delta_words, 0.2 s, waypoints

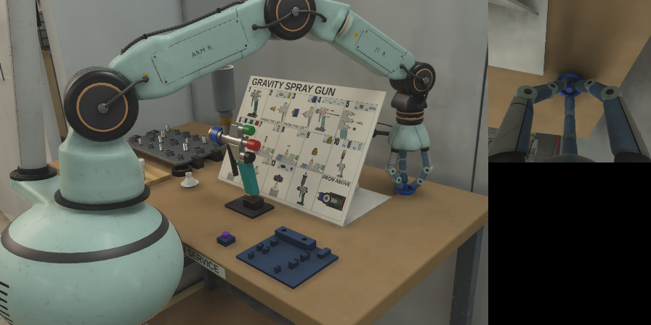R 359 458 1016, 0 100 0, 91 0 42, 21, tips 0 -19 147, 16 10 146, -16 10 147. Base. Camera 1268, -2 35 94, 100 7 0

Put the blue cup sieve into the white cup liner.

R down 6 tipaway 0 close 10t500505500i496498500m504497500
